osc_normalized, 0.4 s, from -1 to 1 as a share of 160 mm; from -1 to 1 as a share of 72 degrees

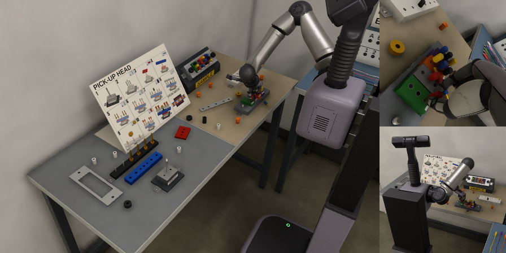R 393 -214 915, 0 0 -100, -9 -100 0, 0, tips 13 31 104, 15 49 105, 6 37 54, -9 36 48. Base. Camera -48 1015 1833, 40 -64 -65, -85 -53 0

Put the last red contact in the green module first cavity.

[0.005, 0.002, -0.030, 0.000, 0.000, 0.000, 1.00, 0.000, 0.000, 0.000, 0.000, 0.000, 0.000, 0.000, 0.006, -0.005, 0.000, 0.000, -0.006, 0.000, 0.000, 0.000]
